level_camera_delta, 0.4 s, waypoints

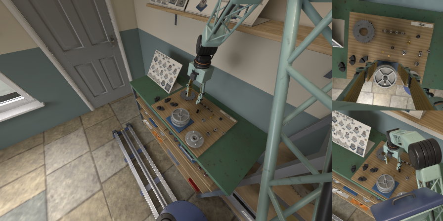R 196 547 579, 1 100 0, 59 -1 -81, 81. Camera 770, 0 77 64, 100 0 0

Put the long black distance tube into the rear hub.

R500506500500500500453
